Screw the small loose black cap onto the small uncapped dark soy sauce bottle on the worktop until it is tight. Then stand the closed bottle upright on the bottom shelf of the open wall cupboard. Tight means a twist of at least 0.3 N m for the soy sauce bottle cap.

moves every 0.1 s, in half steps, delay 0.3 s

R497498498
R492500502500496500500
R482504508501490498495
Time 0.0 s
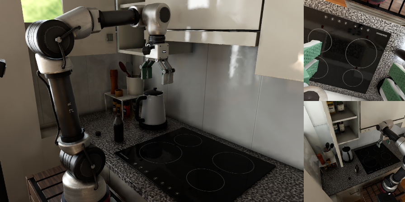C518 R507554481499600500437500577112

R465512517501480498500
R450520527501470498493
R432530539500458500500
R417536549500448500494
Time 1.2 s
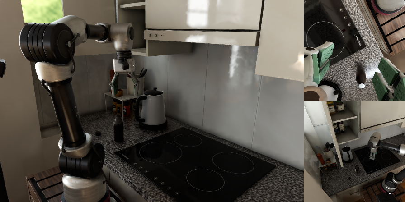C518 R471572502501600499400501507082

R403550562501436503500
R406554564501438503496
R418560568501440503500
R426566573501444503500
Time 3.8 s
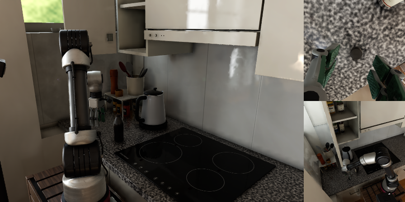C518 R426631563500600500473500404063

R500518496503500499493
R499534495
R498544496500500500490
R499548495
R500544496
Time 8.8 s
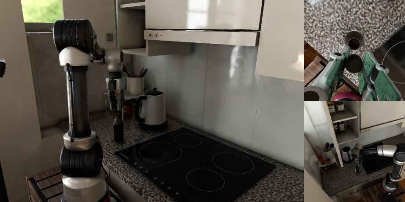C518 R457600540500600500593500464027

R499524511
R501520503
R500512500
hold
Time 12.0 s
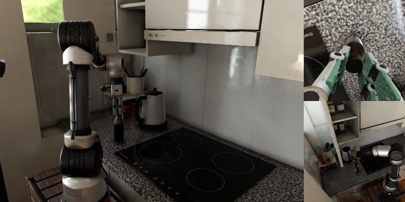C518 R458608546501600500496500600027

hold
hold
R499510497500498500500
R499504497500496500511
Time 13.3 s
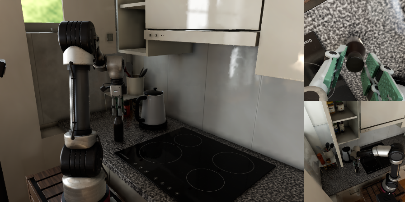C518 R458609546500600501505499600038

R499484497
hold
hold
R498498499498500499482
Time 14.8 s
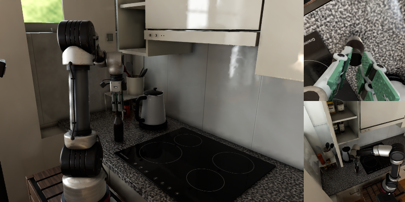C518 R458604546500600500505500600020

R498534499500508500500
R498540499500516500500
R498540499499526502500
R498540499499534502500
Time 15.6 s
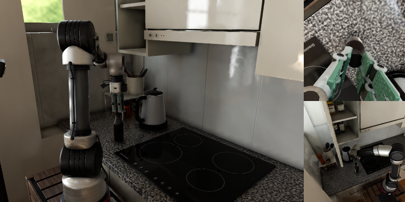C518 R458605545499600501520499598021

R498540499501516498500
R497540501499516497500
R497540501499516497500
R497540501498516499500
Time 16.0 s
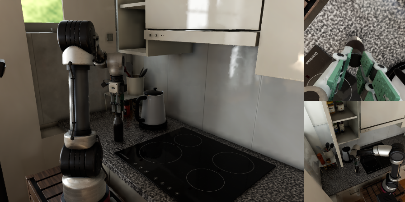C518 R458605545499600500539500592021

R499540502500516500500
R499540502501516498500
R499540502501516498500
R499540502499516497500
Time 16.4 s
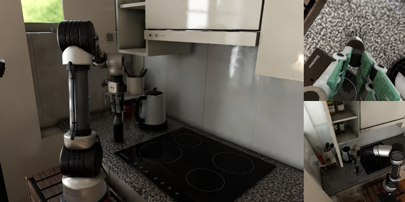C518 R458605545499600500547500588021

R498540503499518497500
R499540502499518497500
R501540503499524497500
R501540503500530496500
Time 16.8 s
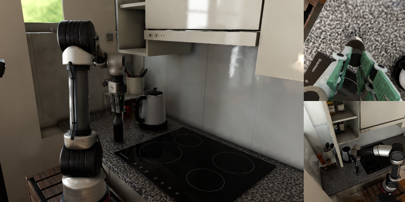C518 R458605545499600500555501583021

R501540503500532496500
R502540501500526496500
R503540499500516496500
R503540499500508496500
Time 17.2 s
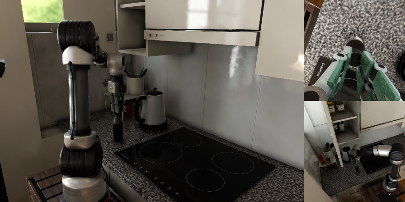C518 R457605545498600500566501575021

hold
hold
R503544502498506496500
R503548502498512496500
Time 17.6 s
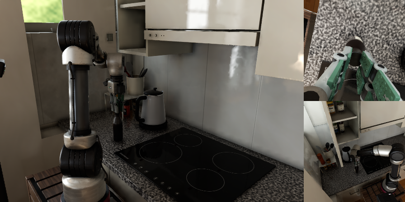C518 R457605545498600501574501567021

R503550502499520495500
R503550499499528495500
R503550499499526495500
R499500502500500500500
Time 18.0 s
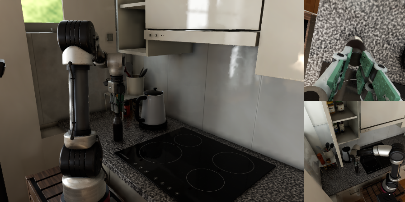C518 R457605545498600500576501565021

R499500502500496500500
R499502502501500498497
R499502497499504497490
R499500497499502497490
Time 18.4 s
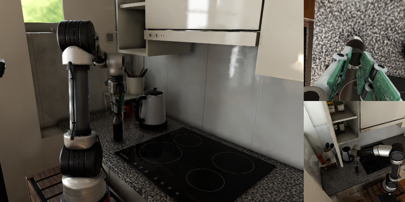C518 R457605546497600501582502557020

R499502497501500498540
R497498498499500497540
R498492496499500495540
R498492499499500495537
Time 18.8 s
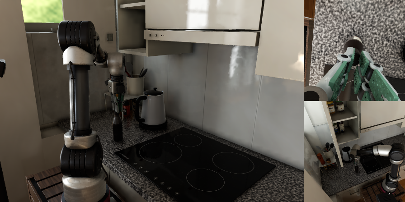C518 R458605546498600501582501557010

R499494497499500497516
R498496499500494500500
R498496499500484500509
R498496499500470500500
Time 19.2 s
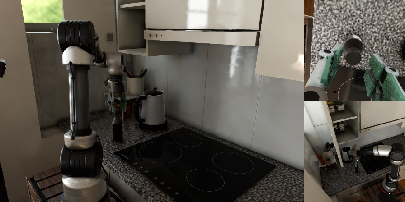C518 R457604546501600500582499558050

R499498497500456500510
R498502496499442497500
R497508498498430492506
R494524499494428478500
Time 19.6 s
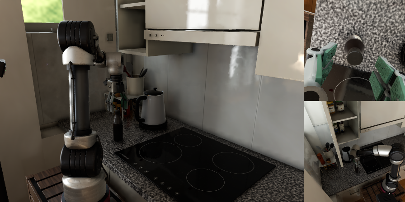C518 R457604546501600500575500566072

R489540499492432461500
R487558499489444443500
R487568499488458431500
R493574501489474427500
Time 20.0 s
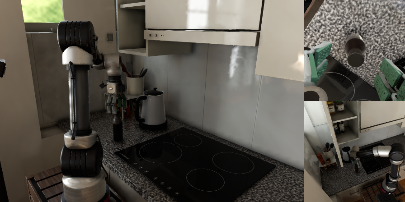C518 R457607546507600499538498592088

R500572500490484428500
R507560499494492437500
R512548500499496449500
R513534498501498462500
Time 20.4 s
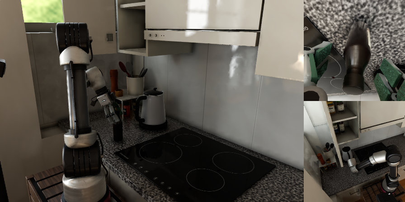C518 R455620546549587498506499600088

R508524498501498473500
R504512498502500485500
hold
hold
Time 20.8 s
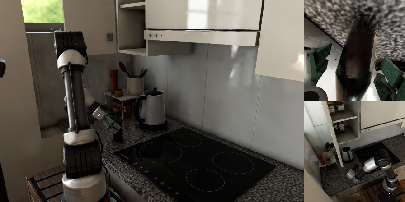C518 R457631546578562499501501600088

hold
R499496497500500500460
R499496497500500500460
R499498497500500500460
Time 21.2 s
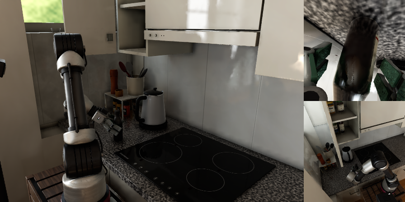C518 R458633546582557499501500600088

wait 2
R501496498500500500460
R501496498500500500460
R499496497500500500490
R499492497500500500490
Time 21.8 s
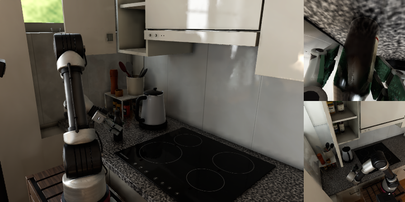C518 R458633546582557499501500600054

R499482497500500500490
R499466497
R499448497
R498428499501498498500
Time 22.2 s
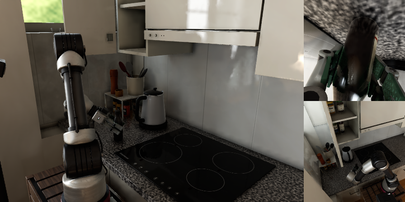C518 R458633546582557499501500600051

R499408502501494498500
R501394503500488500500
R504386505500480500500
R507382508501474498500
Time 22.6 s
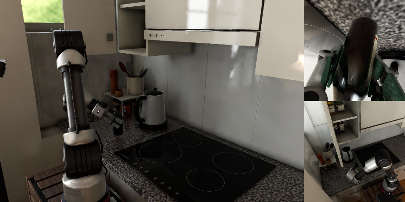C518 R458622546582557500500500600051

R506380510501472498500
R505380512501470498500
R505380512501470498500
R505380512501470498500
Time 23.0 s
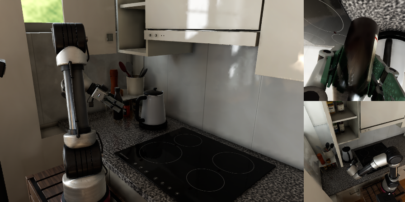C518 R459599548581557512485500599051

R505380512501470498500
R503380511501470498500
R503382511501470498500
R503382511501472498500
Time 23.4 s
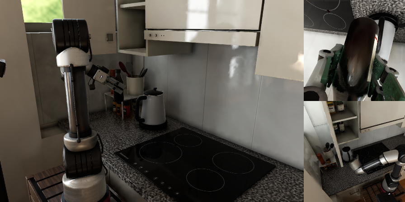C518 R460575551577557529464500593051

R503380511503472499500
R501380510503474499500
R501380510501474498500
R501382510501476498500
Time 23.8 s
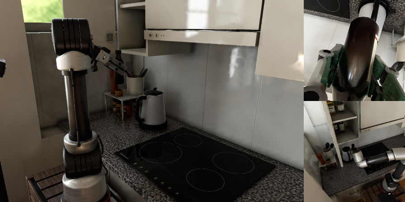C518 R461552554569557544446500584051

R501382510501476498500
R501388507501478498500
R501402505501480498500
R500422504503484499500
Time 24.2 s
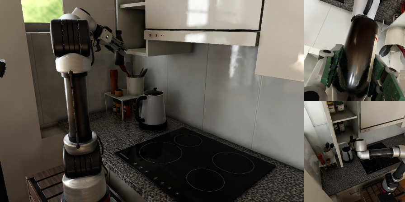C518 R462528557560557556432500573051

R498444503503488499500
R497464501
R498482499500498500500
hold
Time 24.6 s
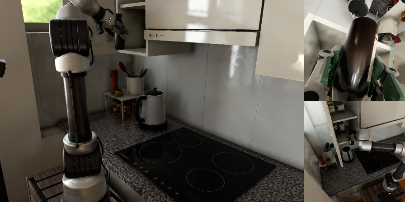C518 R462510558552557564422500563051

hold
hold
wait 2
R497496498
hold
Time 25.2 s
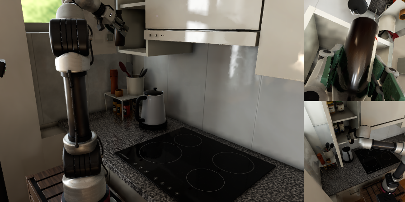C518 R462507559551557565421500562051

hold
R497496498
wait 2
R505498496500502500500
R515498495500506500500
R532498493500510500500
R543498492500514500500
R561500498500518500500
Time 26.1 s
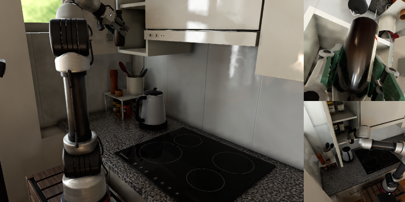C518 R463508559551557564422500563051

R570500506499520497500
R577502518499516497500
R574500531501512498500
R571498538500508500500
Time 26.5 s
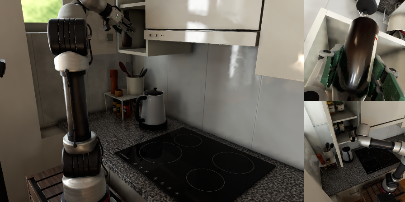C518 R474508558557557559429499570051

R565498539500506500500
R555504533501504498500
R542510526
R523512516501502498500
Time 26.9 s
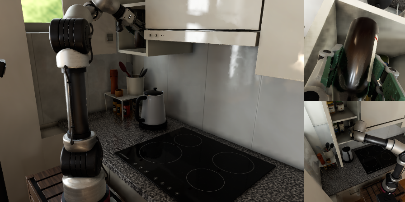C518 R489509565561558554434500575051

R510514506
R500508500
R498502499
hold
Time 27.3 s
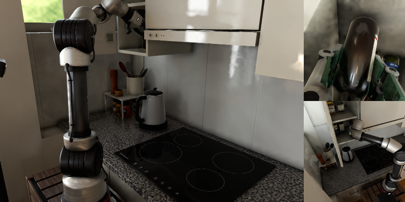C518 R497512570563557553436500577051

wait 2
R498500496
R498504496
R498506496
R497506498
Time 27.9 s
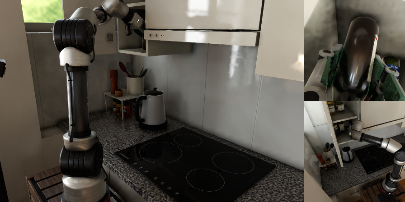C518 R498513571563557553436500577051

R497506498
R499506497
R499496497
hold
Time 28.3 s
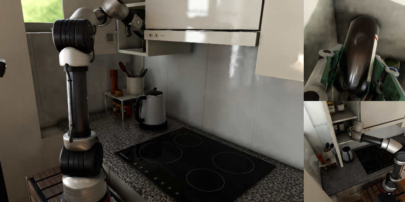C518 R498515570563557553436500577051

hold
hold
hold
hold
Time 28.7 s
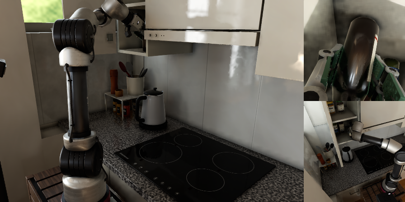C518 R498515570563557553436500577051

R498496499500500500513
hold
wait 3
R498498496
R494498494
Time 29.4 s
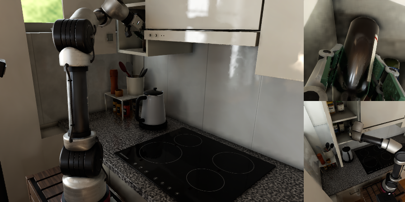C518 R498515571563557553436500577054

R485496487
R471494474
R452490459
R438488447
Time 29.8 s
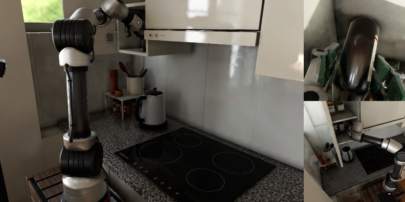C518 R497515570563557553436500577064

R425486437
R423486433
R427486438
R440490448
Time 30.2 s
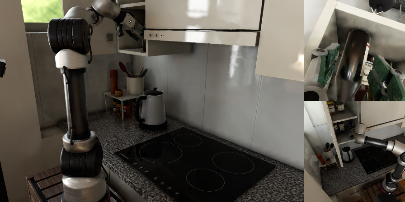C518 R487514562563557553436500577064

R456492461
R470494476
R485496489
hold
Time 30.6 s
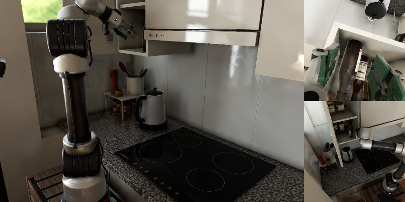C518 R474512550563556553436500577064

hold
hold
hold
hold
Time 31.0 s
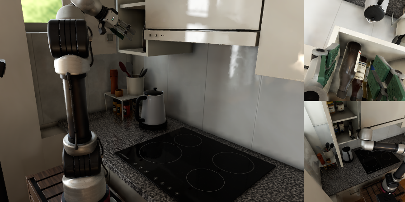C518 R471511548563557553436500577064

hold
hold
hold
hold
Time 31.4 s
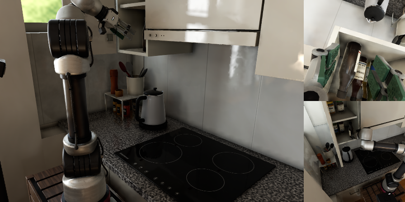C518 R471511548563557553436500577064

hold
hold
hold
hold
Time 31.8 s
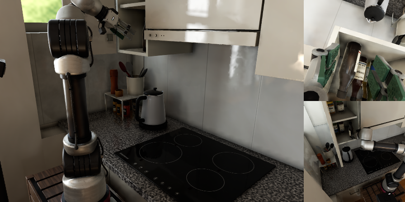C518 R471511548563557553436500577064

done
